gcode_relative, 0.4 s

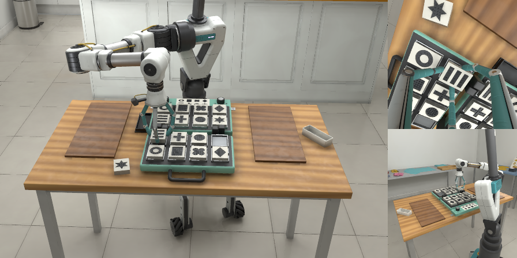R 518 -351 69, 0 1 -100, -92 40 0, 55, tips 0 -30 198, 31 17 199, -32 17 199. Base. Camera 1865 -729 976, -79 31 -53, 36 93 0

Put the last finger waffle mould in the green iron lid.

G91 G1 X0.1 Y0.4 Z-5.7 A0.0 B0.0 C0.0 S41.1
M100 (thumb) 0.0 -6.5 1.7
M100 (index) 16.8 5.7 4.9
M100 (middle) -16.8 5.3 4.9
